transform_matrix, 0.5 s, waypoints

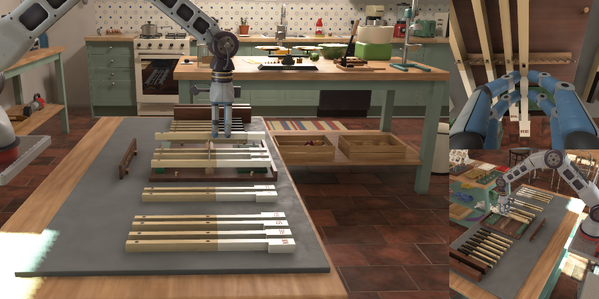R 904 125 922, -1 -1 -100, -1 100 -1, 7, tips 18 -11 147, 18 12 146, -18 12 147, -18 -12 146. Base. Camera 866 -1159 1286, 4 95 -31, 100 -4 1
matrix: -1.000 -0.010 -0.012 0.904 -0.010 1.000 -0.006 0.125 0.012 -0.006 -1.000 0.922; gripper: 0.007; thumb: 0.018 -0.011 0.147; index: 0.018 0.012 0.146; middle: -0.018 0.012 0.147; ring: -0.018 -0.012 0.146
base: 0.000 0.000 0.000

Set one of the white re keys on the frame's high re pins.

matrix: -1.000 -0.010 -0.018 0.904 -0.009 1.000 -0.004 0.191 0.018 -0.004 -1.000 0.917; gripper: 0.000; thumb: 0.018 0.005 0.139; index: 0.018 -0.011 0.135; middle: -0.018 -0.012 0.135; ring: -0.018 0.010 0.135
